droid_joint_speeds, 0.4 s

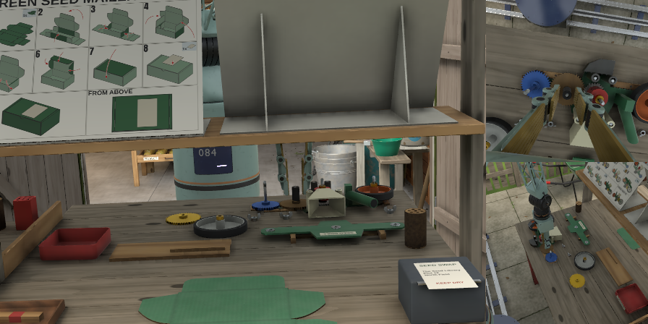R joints -24 43 128 -1 9 25, 570 245 911, 0 0 -100, 0 100 0, 34. Torso joints 231. Camera 2398 171 1363, -98 -3 -21, -2 100 -5

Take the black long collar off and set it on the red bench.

[0.00, 0.00, 0.00, 0.00, 0.00, 0.00, 1.00, 0.000]
